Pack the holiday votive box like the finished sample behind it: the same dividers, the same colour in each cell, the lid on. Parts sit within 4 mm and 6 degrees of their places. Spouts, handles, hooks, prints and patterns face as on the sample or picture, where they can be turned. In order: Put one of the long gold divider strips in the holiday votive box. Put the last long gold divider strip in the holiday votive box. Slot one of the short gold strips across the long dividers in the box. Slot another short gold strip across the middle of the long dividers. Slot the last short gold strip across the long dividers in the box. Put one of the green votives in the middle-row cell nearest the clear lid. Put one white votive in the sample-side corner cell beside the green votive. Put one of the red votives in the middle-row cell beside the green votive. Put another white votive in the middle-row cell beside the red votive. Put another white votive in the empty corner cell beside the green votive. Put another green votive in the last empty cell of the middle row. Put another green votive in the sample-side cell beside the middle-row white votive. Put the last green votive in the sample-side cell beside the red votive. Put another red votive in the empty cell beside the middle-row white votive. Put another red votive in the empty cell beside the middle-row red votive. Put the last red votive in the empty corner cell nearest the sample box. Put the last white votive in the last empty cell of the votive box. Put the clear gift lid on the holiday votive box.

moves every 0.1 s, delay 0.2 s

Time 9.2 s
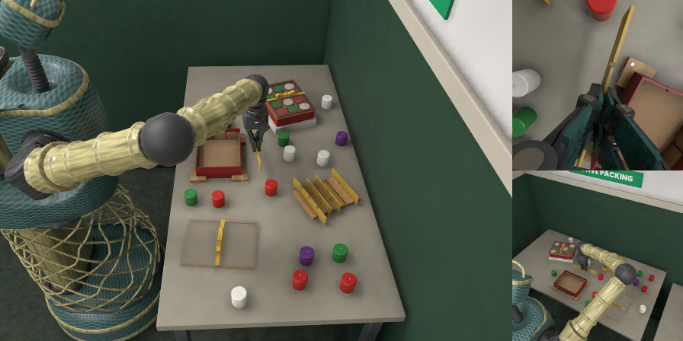C545 R500752527501600500401501485002e452656422

R453504523500506501500e496486517
R463508519500505501500e498491515
R475510512e501496512
R488511506501501500500e503501507
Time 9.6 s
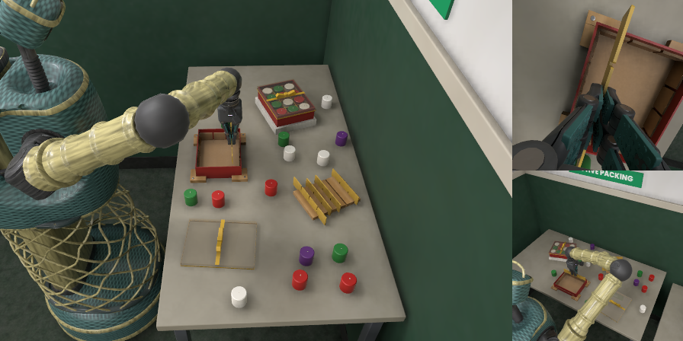C545 R477753538501600500400501495002e449649429

R496509502
R500505500
hold
hold
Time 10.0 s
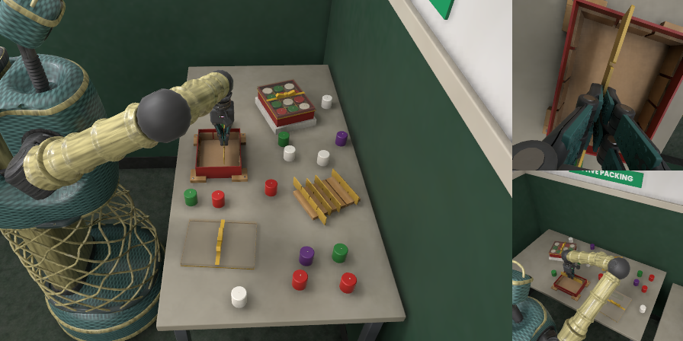C545 R472757540500600500400500496002e449648432

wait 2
R502501500
R502502500
R501503500
R500503500
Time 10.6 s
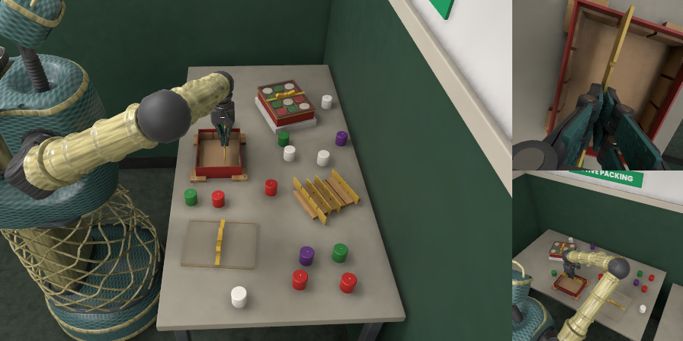C545 R472757540500600500400500496002e450648432

R500504500
R500504500
R500499500
R500497501
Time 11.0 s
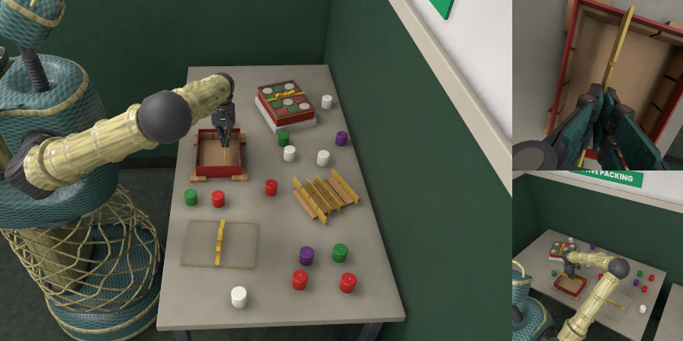C545 R473759540500600501400501496002e450649432

hold
hold
hold
hold
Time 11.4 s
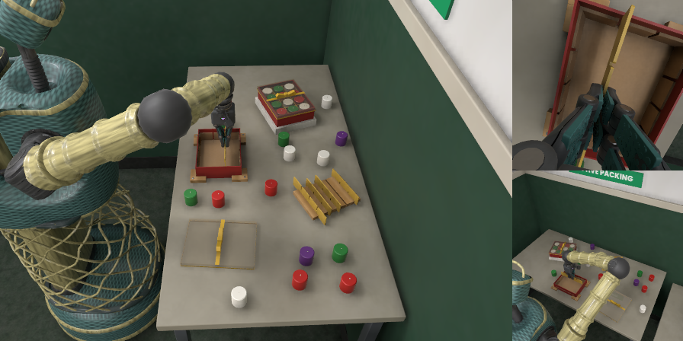C545 R472758540501600500400501496002e450649433

R500500500
R500502500
R500504500
R500505500
R500505500
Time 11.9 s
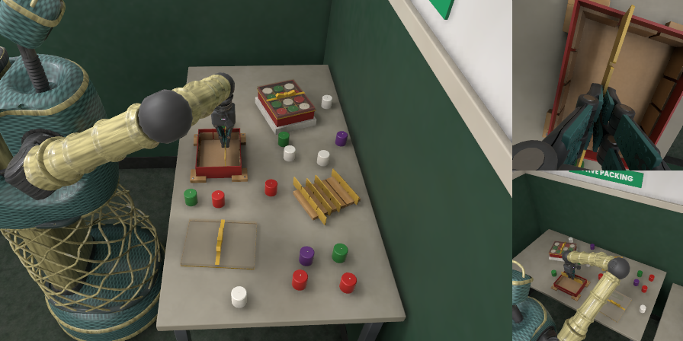C545 R473759540500600500400500496002e450649433

R500505500
R500505500
R500504501
R500504501
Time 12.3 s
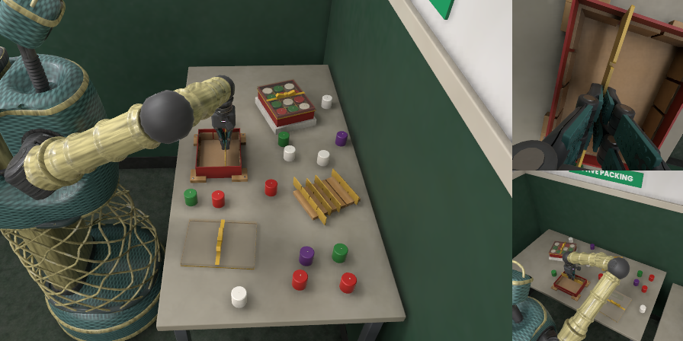C545 R473761539500600500400500496002e451649433

hold
hold
hold
R499500500499499500500
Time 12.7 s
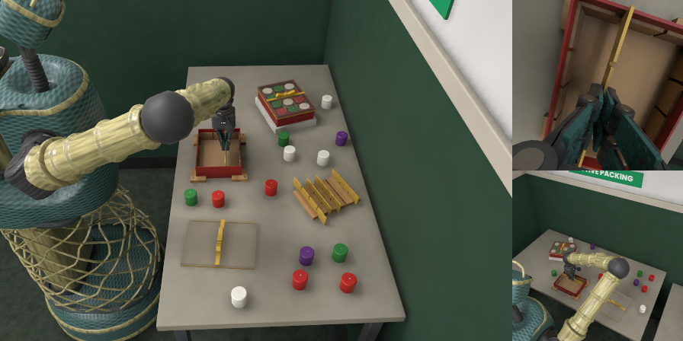C545 R473762540500600501400500496002e451650433

R499499500
hold
hold
R500501500
hold
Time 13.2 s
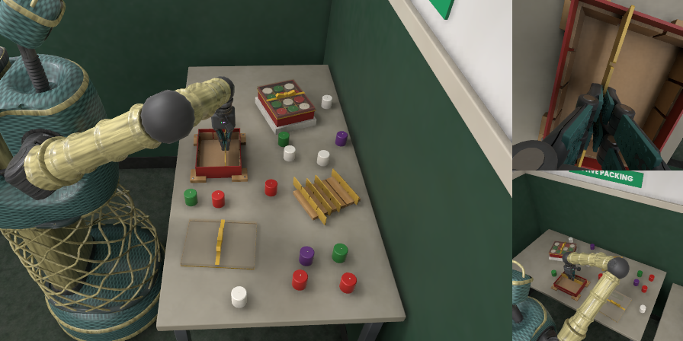C545 R472762540500600500400500495002e451650434

hold
R500500500
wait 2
R500507500499500500500
R500513500498500500500e506506506
R500516500
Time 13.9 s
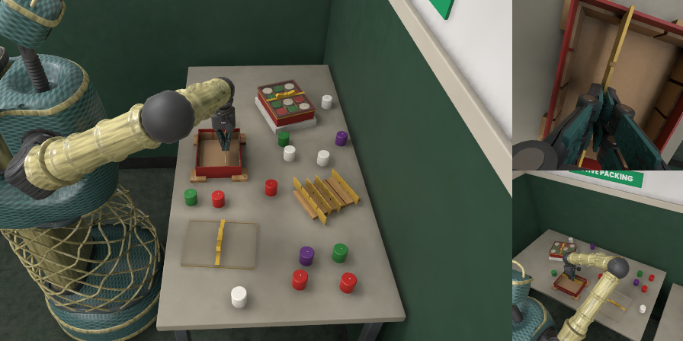C545 R473763540500600500400500495002e451650434

R500515500
R499512500
R500507500
hold
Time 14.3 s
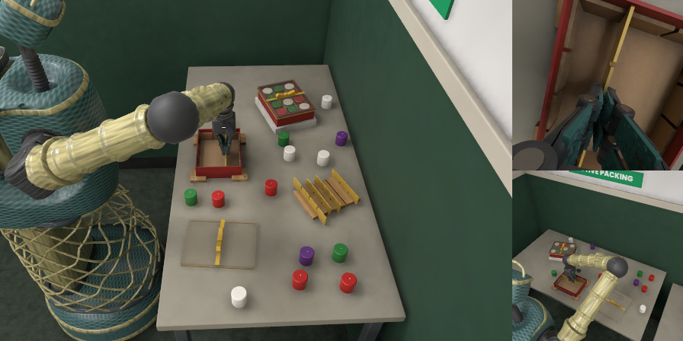C545 R473769539500600499400500495002e453652436

hold
hold
R499500501500500500514
hold
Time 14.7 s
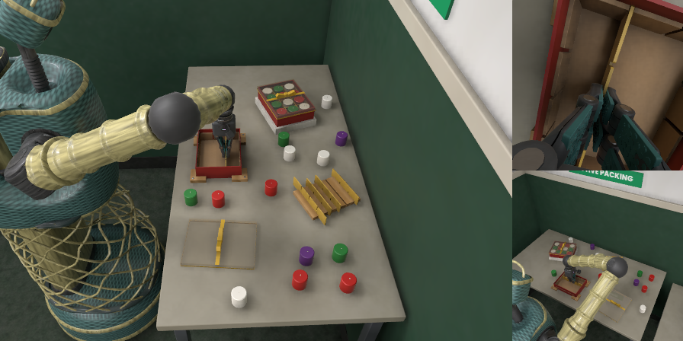C545 R473771539500600499400500495002e454653437

hold
hold
R500493500
R500480500e494494494
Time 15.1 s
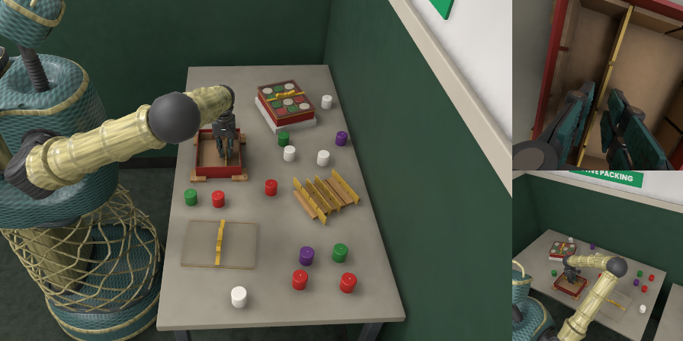C545 R472771540500600499400500495020e454653437

R501467499e490489490
R502457498e487485487
R506452495500499500500e485484484
R511451491501498501500e485488480
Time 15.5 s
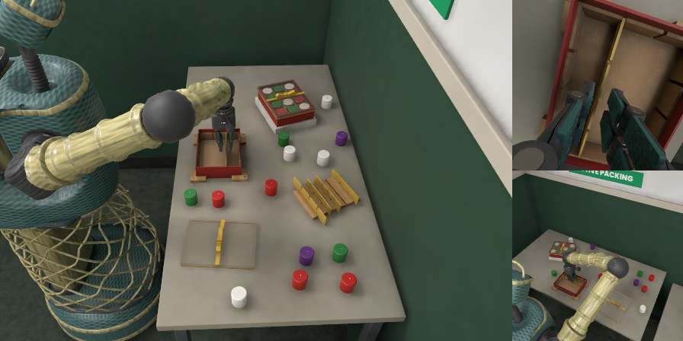C545 R473763539500600499400500495020e451650434

R518455485501497501500e487493477
R525461480501496500500e490498477
R531470476500495500500e493502478
R535478472499494500500e497507479
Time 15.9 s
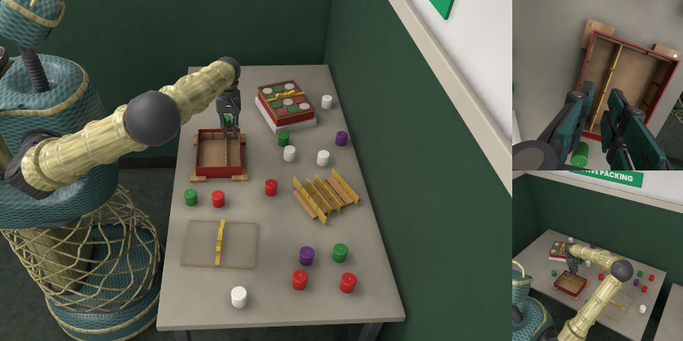C545 R479740534500600500400500492020e445645426

R538487469499493500500e500511480
R540494468500493500500e501513481
R541500467500493500500e503515483
R541502468499494499500e504516486
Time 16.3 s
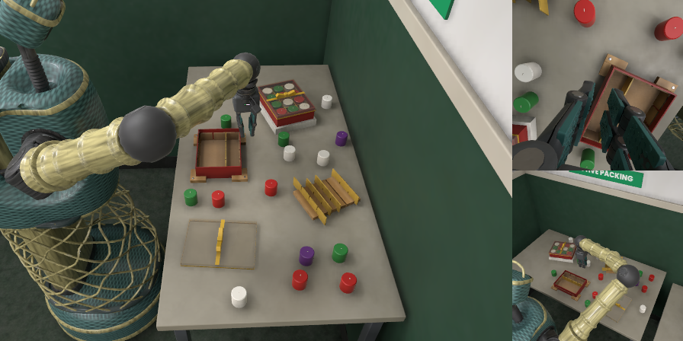C545 R495732522500600500402500482020e443648416

R541504468499494499500
R540505468500493500500
R540504468500493500500e505516490
R540504467499493499500e506516492
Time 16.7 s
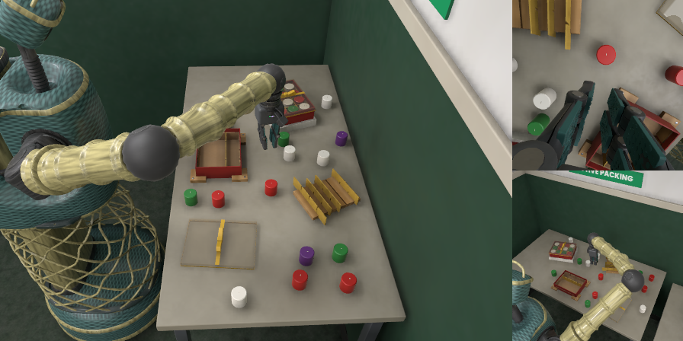C545 R513733508500600500404500473020e445655410

R540507468499493499500e506516494
R539511469500494499500e508517496
R537518471500494499500e509519497
R533527474499494499500e510521499
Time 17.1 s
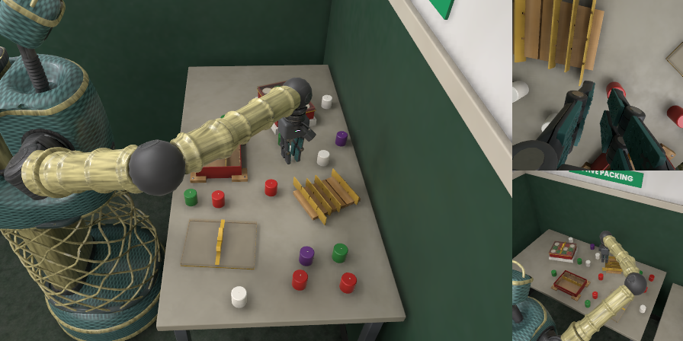C545 R530736494499600500407499463020e448662406

R526534480499496499500e510522499
R518538487500497499500e509521499
R509535494e507517499
R503526498e505512499
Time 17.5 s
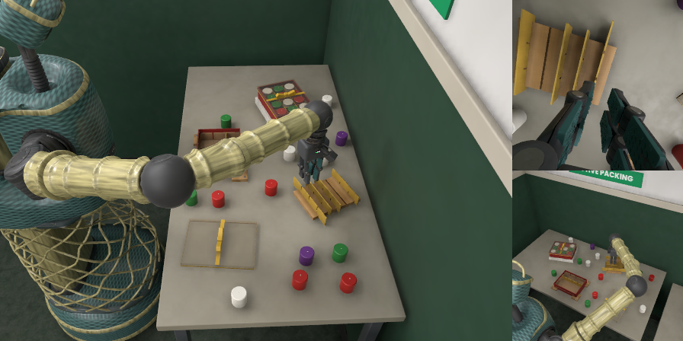C545 R543748483499600500410500456020e452671405

R500514500
R499505501
hold
hold
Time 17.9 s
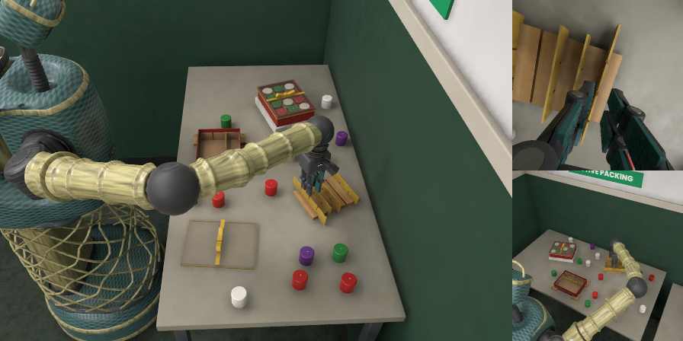C545 R545758482500600500411500455020e454676405

hold
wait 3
R499509502
R499519502500501500500
R500525501
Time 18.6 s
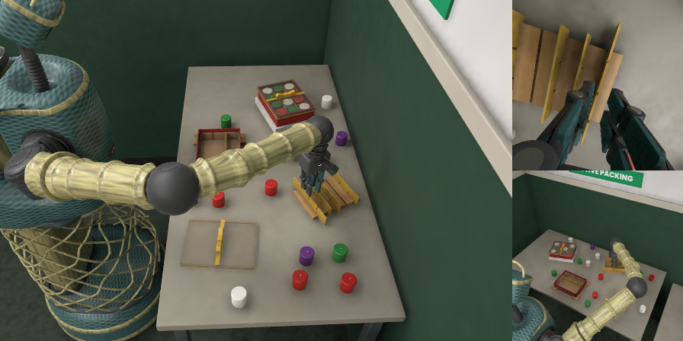C545 R545758482500600500411500455020e454676405

R501525500e504512500
R500521500e504512500
R500515500e503508500
R500507501e502504500
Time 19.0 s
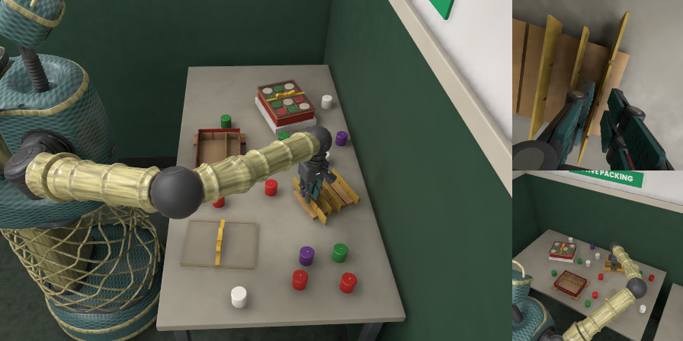C545 R545768482500600500410500456020e456680405

hold
hold
R499500500500500500480
hold
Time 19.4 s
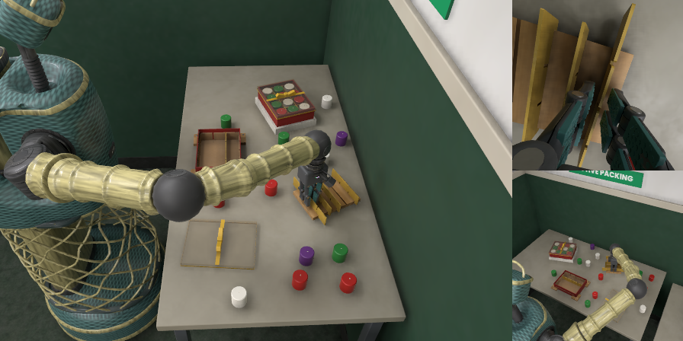C545 R545771483500600500410500456020e457683405

hold
hold
R500498500
R500489500
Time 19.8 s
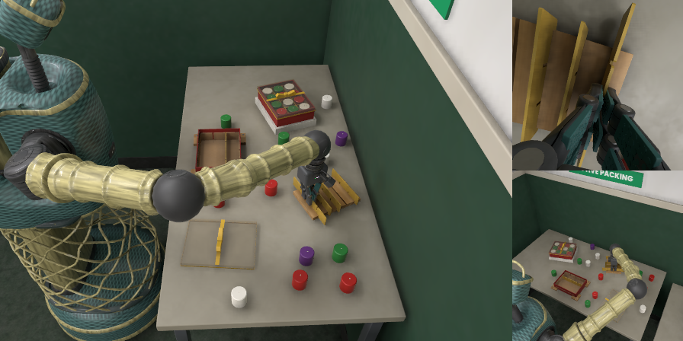C545 R544771483500600500410500456002e457683405

R498479501
R490471507500501500500
R480468514500503500500e492482498
R469473521499504500500e491481498
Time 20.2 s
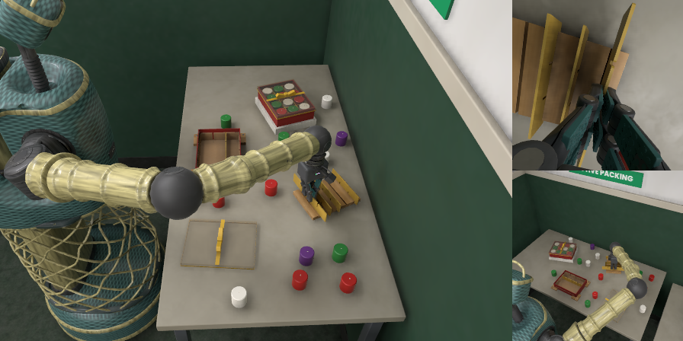C545 R544765483500600501410500456002e456680405

R461482526500505501500e491481499
R458489530500506501500e492482501
R456493531500507501500e494484503
R456496530500506501500e495485504
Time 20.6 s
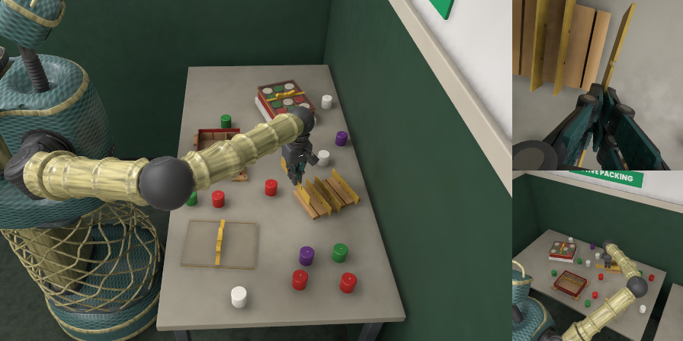C545 R530755492501600500407501462002e452671404

R456497530501506501500e495485505
R456498531501506501500e496485507
R455497531500506500500e497485510
R455497531500506500500e497485512
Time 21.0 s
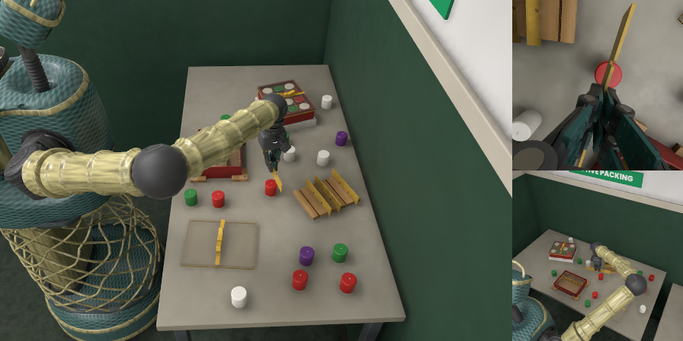C545 R511753505500600500404500471002e449664406

R456497531500507501500e498485514
R456497530500507501500e498484516
R456498531501506501500e498484518
R456498531501506501500e499484520
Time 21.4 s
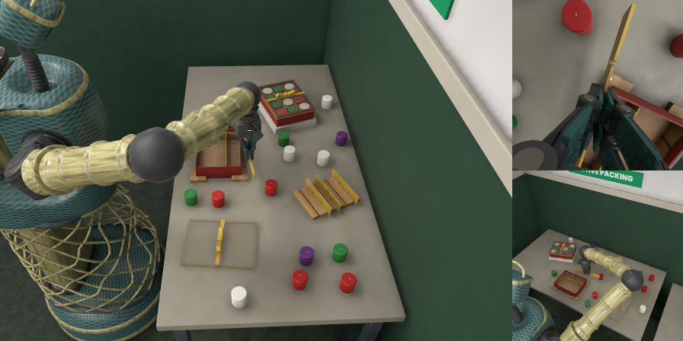C545 R491752518501600500402501481002e448657411

R456499530500506501500e499484523
R457501529500506500500e499485525
R459503528500506500500e500487525
R469507522501504501500
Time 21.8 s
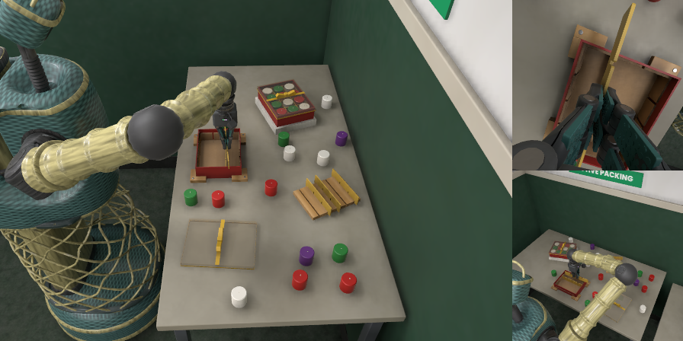C545 R472751531500600500401500490002e447650420

R480511514501503501500
R491511506
R497507502
R499504501
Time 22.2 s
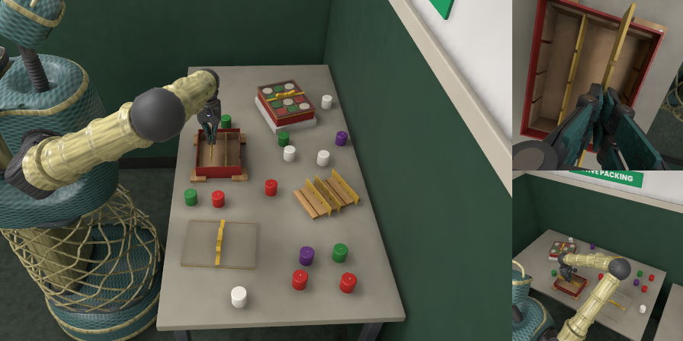C545 R461754539500600500400500496002e447646430

hold
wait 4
R501500499
hold
hold
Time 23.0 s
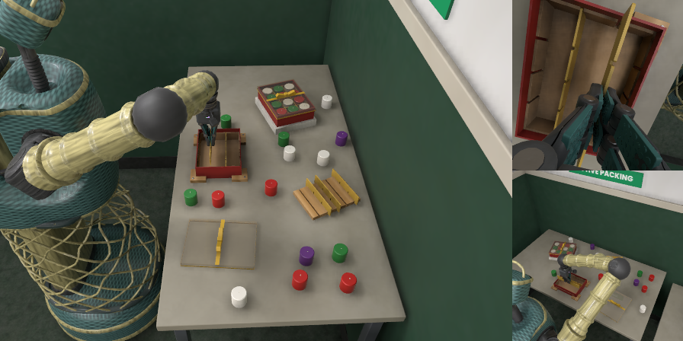C545 R460756539500600500400500496002e448646431

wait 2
R500500501
R500501501
R500502501500499500500
R500503501
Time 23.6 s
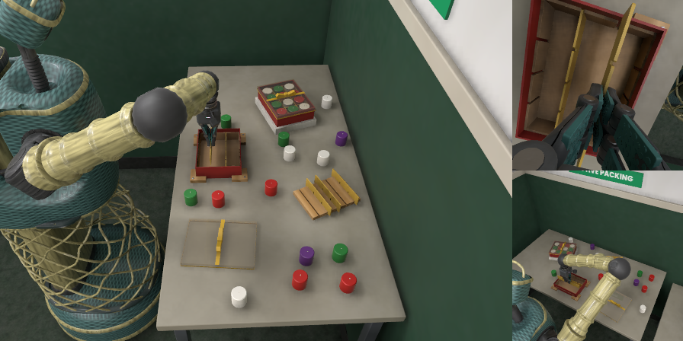C545 R460756539500600500400500496002e448646431

R500504500
R500504500
R500505500
R500505500
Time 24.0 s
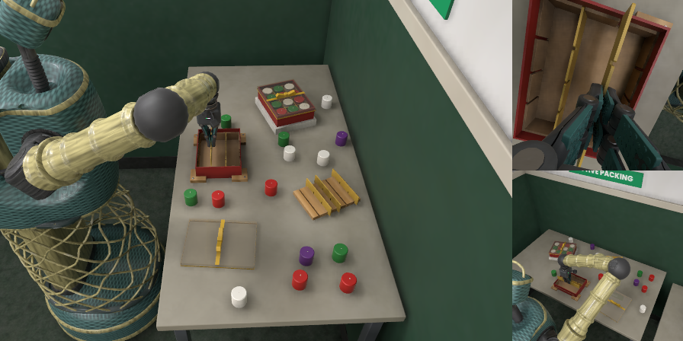C545 R460758539500600500400500495002e448647431

R500505501
R499505501e503504501
R499505500e503504500
R500505500e502503501
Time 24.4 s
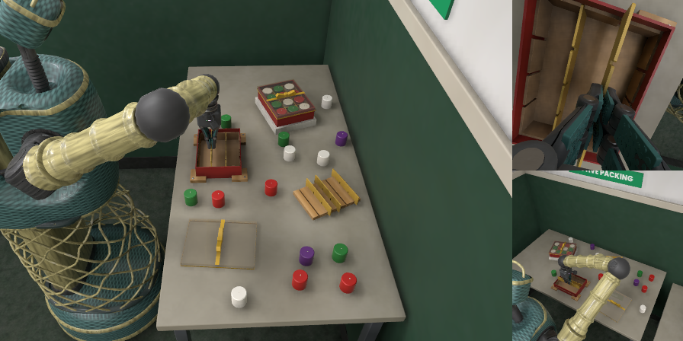C545 R460760539500600500400500495002e449647432

R500505500e502502501
R500505500e502502501
Re501501501
hold
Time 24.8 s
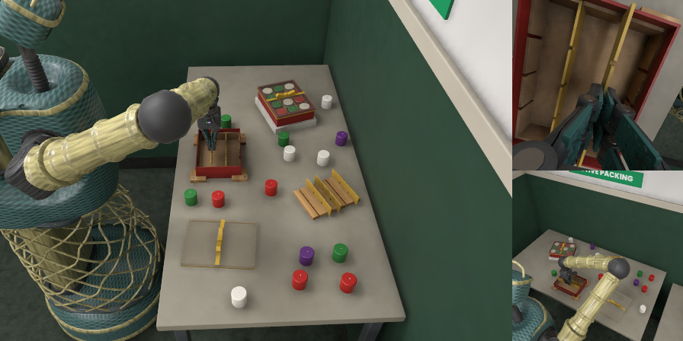C545 R460762539500600500400500495002e450649432

hold
hold
hold
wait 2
R500507500
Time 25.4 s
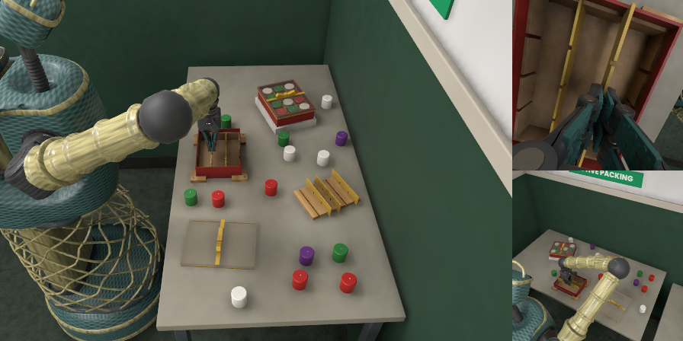C545 R460763539500600500400500495002e450649432

R500514500
R500516500
R500515501e506507504
R499511501e505507503
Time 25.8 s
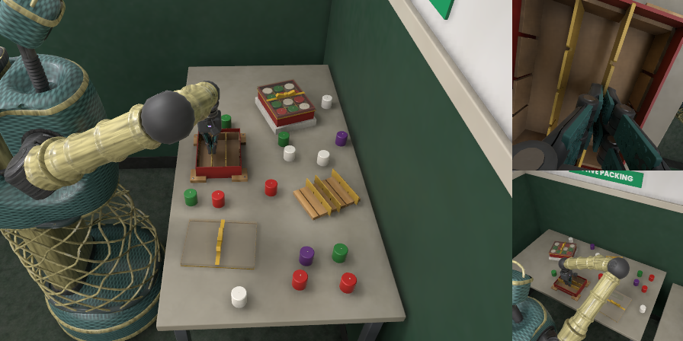C545 R460767539500600500400500495002e451650433

R500507500
R500503500
hold
hold
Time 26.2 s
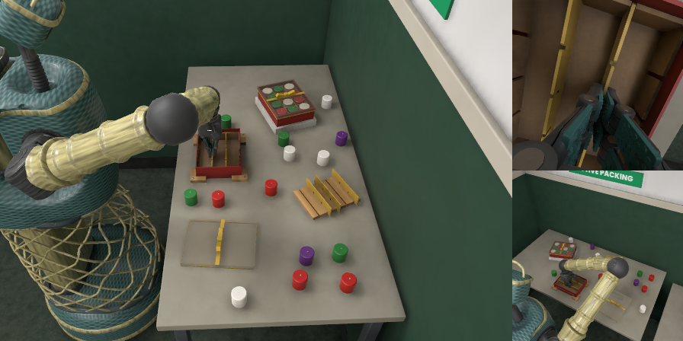C545 R460771539500600500400500495002e453652435

R500501500500500500514
hold
hold
hold
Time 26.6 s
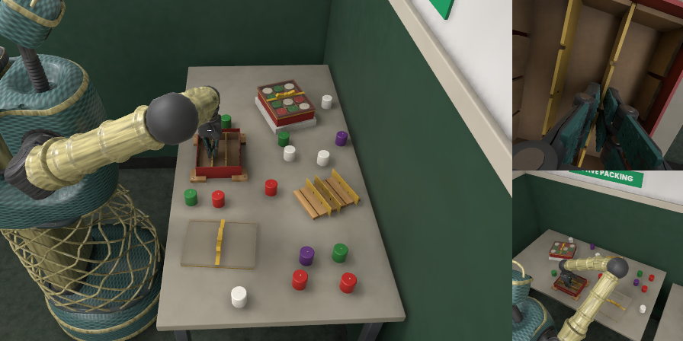C545 R460771539500600500400500495009e453652435

R499491500
R499478500
R501463499e488487488
R504453498e486486484
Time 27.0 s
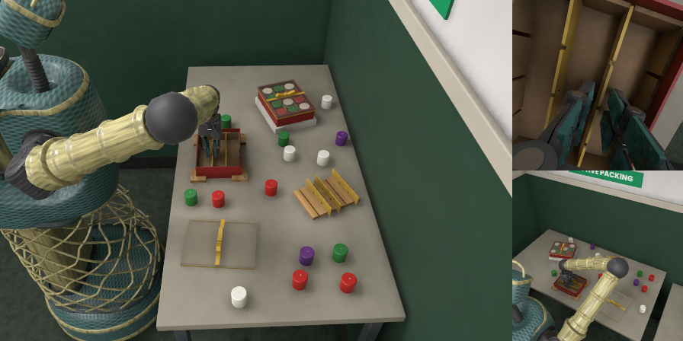C545 R460769539500600500400500495020e452652435

R510448496500499500500e484485482
R518448494500498500500e485488482
R526453490500498500500e489494482
R536461486500497501500e494500483
